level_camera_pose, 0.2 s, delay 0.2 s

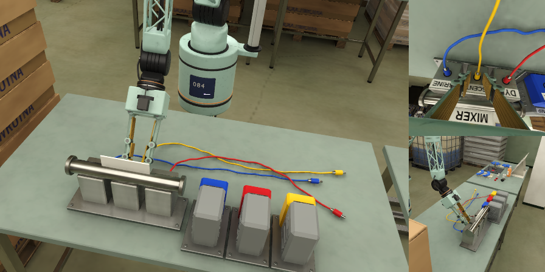R -159 779 757, -12 72 -69, 98 0 -17, 39. Camera 866, 4 65 76, 100 -7 0
R460695439488572431598500483039

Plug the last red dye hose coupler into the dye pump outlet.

R463689444492572431599500488039
